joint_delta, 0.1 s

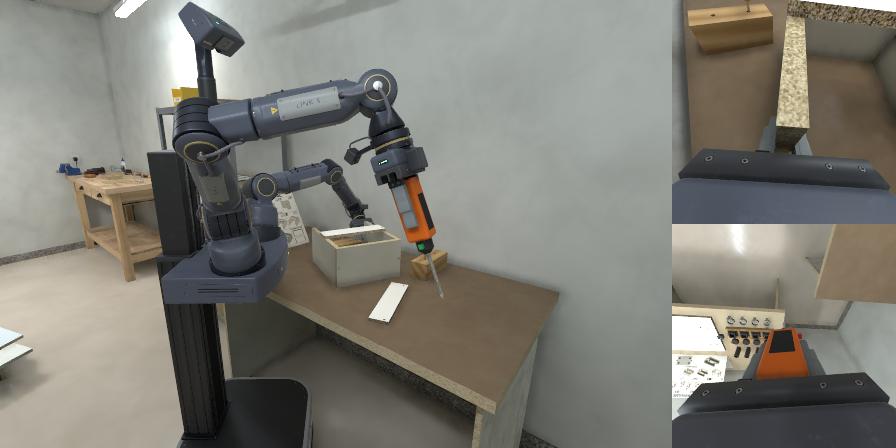R joints 72 30 82 74 -63 82 32, 492 -504 443, 31 -21 -93, 54 84 -1, 42. L joints 35 72 -40 50 66 88 37, 504 465 68, 28 -71 -65, -93 -37 0, 17. Torso joints 582. Base. Camera 352 -1079 597, 0 96 -27, 100 0 -1

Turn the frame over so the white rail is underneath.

R501499501500501500499490 L454455478564484463500483 B500500500
